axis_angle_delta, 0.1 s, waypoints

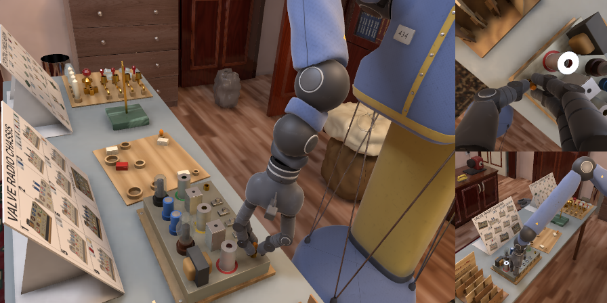R 761 213 87, 15 0 -99, 69 -71 11, 0, tips 0 -13 177, 15 9 178, -15 10 178. Base. Camera 1089 616 651, -42 -72 -55, -89 46 8

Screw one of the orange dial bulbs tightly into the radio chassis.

position: 0.1 -0.1 0.0; rotation: 0.27 0.01 -0.96 0.4; thumb: 0.0 0.9 -0.4; index: 0.0 -0.5 -0.2; middle: 0.0 -0.5 -0.2
base: 0.0 0.0 0.0
